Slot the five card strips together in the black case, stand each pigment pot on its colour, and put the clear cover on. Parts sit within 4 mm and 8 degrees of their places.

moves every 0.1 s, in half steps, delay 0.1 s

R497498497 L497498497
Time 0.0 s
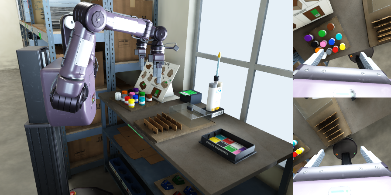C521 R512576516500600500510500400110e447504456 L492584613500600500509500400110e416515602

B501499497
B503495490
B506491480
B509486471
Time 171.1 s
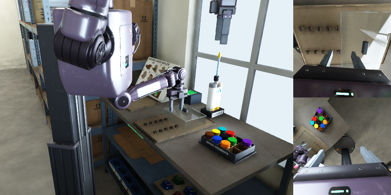C521 R558522438500600500483500401110e480450397 L541630547500600500591500542056e466595500

L434498581502480501500
L436498582502480501500
L437498583503480500500
L437498583501480498500
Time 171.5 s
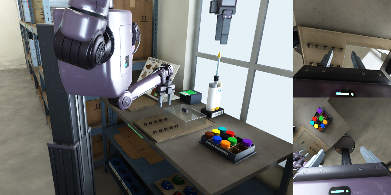C521 R558522438500600500483500401110e480450397 L526631566500600499583500556056e468595500

L436498585500480500500
L439498584502480501500
L440496586502480501500
L440496586502480501500
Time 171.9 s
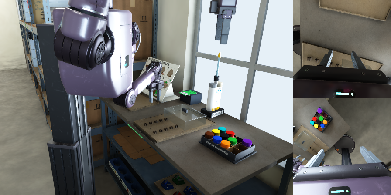C521 R558522438500600500483500401110e480450397 L512631585500600500573500568056e472596506

L440498586502480501500
L442498587501480498500
L444498588501480498500
L445498587502480501500
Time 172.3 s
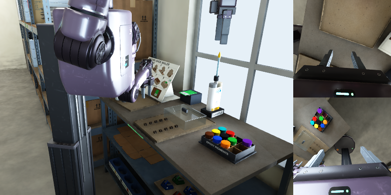C521 R558522438500600500483500401110e480450397 L499630605501600500562500579056e476594519

L444496588502480501500
L444496588502480501500
L445498587502480501500
L446500588503480500500
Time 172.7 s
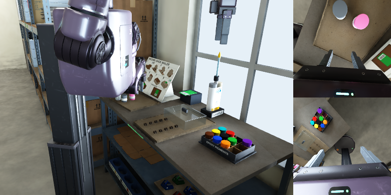C521 R558522438500600500483500401110e480450397 L487630625500600500549500587056e477588536

L449504585501480498500
L458512564
L471516541502496501500
L485510519
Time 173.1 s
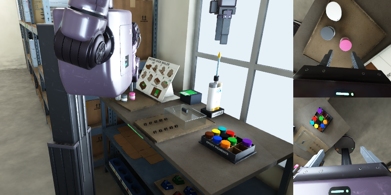C521 R558522438500600500483500401110e480450397 L476632642501600499537500593056e476577552

hold
L497498497
hold
L498502499
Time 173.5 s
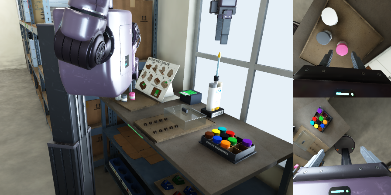C521 R558522438500600500483500401110e480450397 L474634645500600500537500593056e476575555

L498516499
L500530497502502501500
L498536496
L497532497500500500478
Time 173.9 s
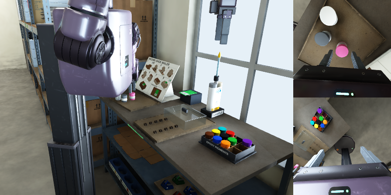C521 R558522438500600500483500401110e480450397 L474638645500600500537500593056e476575555

L498518499
L498506499
hold
hold
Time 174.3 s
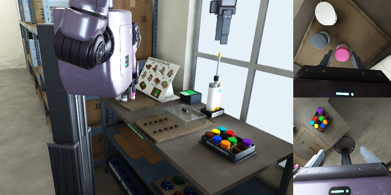C521 R558522438500600500483500401110e480450397 L474643645500600500537500593056e477574555

hold
hold
hold
L497496497500500500492
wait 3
L500488497500502500490
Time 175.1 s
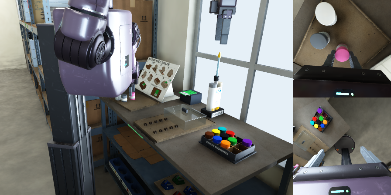C521 R558522438500600500483500401110e480450397 L474642645500600500537500593041e477574555

L501474496
L506450487500506500500
L513432475500514500500
L531432453500518500500
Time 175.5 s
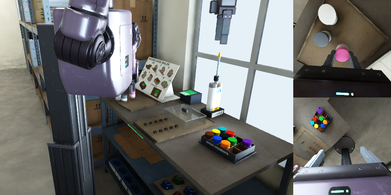C521 R558522438500600500483500401110e480450397 L475637644499600500539500592041e476576553

L547446433498518499500
L557466420498518499500
L561480416498518499500
L562492414498518499500e510534434
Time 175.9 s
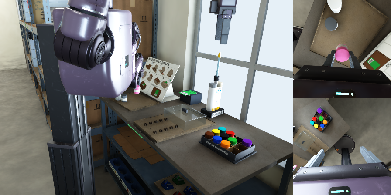C521 R558522438500600500483500401110e480450397 L485625631500600501552499585041e476585542

L562498414500520500500
L561500416500520500500
L562500414498518499500
L562500414498518499500
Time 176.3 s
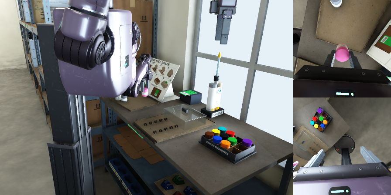C521 R558522438500600500483500401110e480450397 L500624612499600501564499577041e477592527

L562498414498520499500
L560498414498520499500
L560500414500518500500
L561500416500518500500
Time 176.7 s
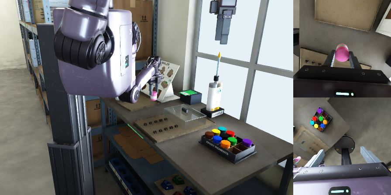C521 R558522438500600500483500401110e480450397 L514624593500600501575499566041e476595515

L561498416498518499500
L561498416498518499500
L561500416500520500500
L561498416500520500500
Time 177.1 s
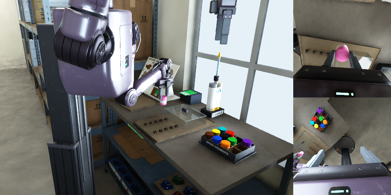C521 R558522438500600500483500401110e480450397 L529624575500600501583500555041e473596508

L561498416498518499500
L561498416498518499500e510500490
L561498416498520499500e515500494
L561498416500520500500e518500500
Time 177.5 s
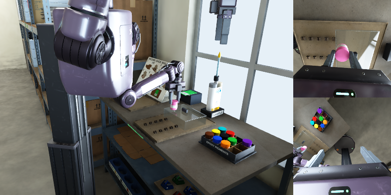C521 R558522438500600500483500401110e480450397 L543624556500600501591500542041e472596505

L561498416500518500500e523500503
L561498416498518499500
L561498416498518499500
L562498414498518499500
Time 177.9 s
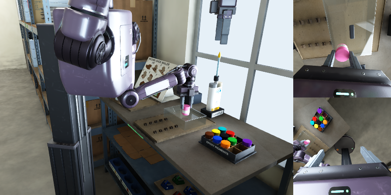C521 R558522438500600500483500401110e480450397 L558624537500600501596500528041e477596506

L561498416498520499500
L561496416500520500500
L561496416501518498500
L561498416500518497500
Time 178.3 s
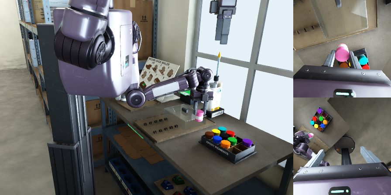C521 R558522438500600500483500401110e480450397 L572624518499600501599501514041e486595506

L561498416498520499500
L561498413498520499500
L562498414498518499500
L561496416500518500500
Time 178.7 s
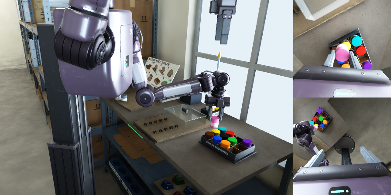C521 R558522438500600500483500401110e480450397 L587625500500600501600500499041e499592503

L560496414500518500500
L560500414498518499500
L557504420498518499500
L543512437500512497500
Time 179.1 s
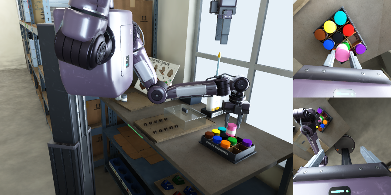C521 R558522438500600500483500401110e480450397 L601625481499600501599501485041e513585496

L527516457
L511510480
hold
hold
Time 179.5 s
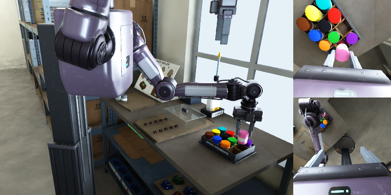C521 R558522438500600500483500401110e480450397 L609628471500600501598500480041e520580492

hold
L498518499499500502500
L499540502
L499552502
